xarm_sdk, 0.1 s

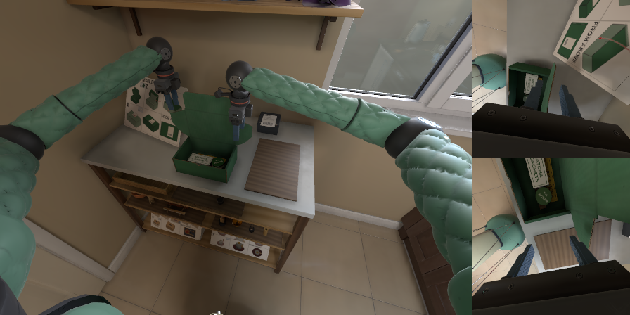R 731 91 230, 1 0 -100, 99 -12 1, 70. L 840 391 259, 1 0 -100, 99 -13 1, 34. Base. Camera 147 16 670, 70 10 -70, 15 -99 0
right.set_servo_cartesian([730.9, 90.8, 230.0, 179.6, -0.2, 82.9])
right.set_gripper_position(543)
left.set_servo_cartesian([839.8, 391.3, 258.5, 179.7, 0.0, 82.3])
left.set_gripper_position(262)
base.move(0.0, 0.0, 0.0)

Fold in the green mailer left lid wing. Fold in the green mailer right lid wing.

right.set_servo_cartesian([765.9, 72.8, 247.6, 179.9, -0.1, 82.8])
left.set_servo_cartesian([839.6, 391.4, 258.3, 179.7, -0.1, 82.3])
